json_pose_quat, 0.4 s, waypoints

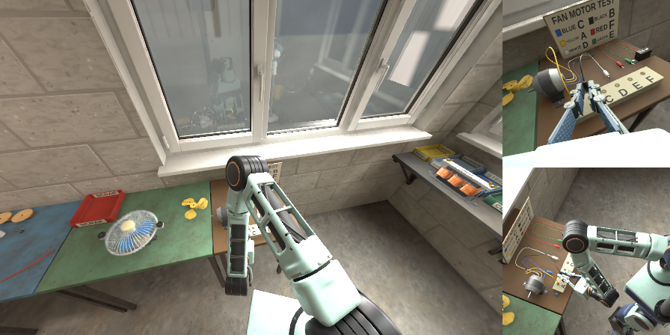R 371 256 838, 88 13 -46, 16 -99 2, 12. Base. Camera 1 151 1581, 72 14 -68, 19 -98 0
{"arm": {"position": [0.371, 0.256, 0.838], "rotation": [0.033, -0.852, -0.072, -0.518], "gripper": 0.012}, "base": [0.000, 0.000, 0.000]}

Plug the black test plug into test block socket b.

{"arm": {"position": [0.369, 0.256, 0.825], "rotation": [0.029, -0.840, -0.075, -0.537], "gripper": 0.000}}
